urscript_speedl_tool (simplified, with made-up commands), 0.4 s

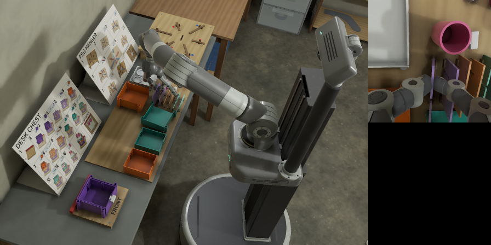R 12 1544 1485, 15 99 -5, 94 -16 -29, 0, tips 0 -7 174, 30 109 168, 0 12 176, -30 108 169. Base. Camera 1608, 7 77 63, 100 -9 0

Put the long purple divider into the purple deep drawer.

speedl(in_tool([-0.006, 0.011, -0.071, -0.01, 0.00, -0.02]), a=5)
rq_move(255)
set_thumb([0.000, 0.000, 0.000])
set_index([0.000, -0.027, 0.013])
set_middle([0.000, 0.000, 0.000])
set_ring([0.000, -0.018, 0.011])
set_base([0.000, 0.000, 0.000])
